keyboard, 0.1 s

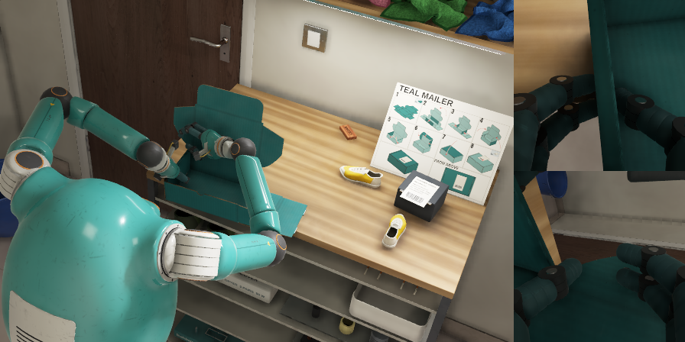R -138 1249 1622, -71 35 61, -30 -94 18, 28, tips 0 -23 145, 12 22 146, -12 22 147. L -168 1350 1568, 24 80 55, 87 8 -49, 7, tips 0 17 143, 12 -9 144, -12 -5 145. Base. Camera 2261, 4 64 77, 100 -6 0

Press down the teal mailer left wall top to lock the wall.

L> d2 w4 x7 thumb 0 -1 0
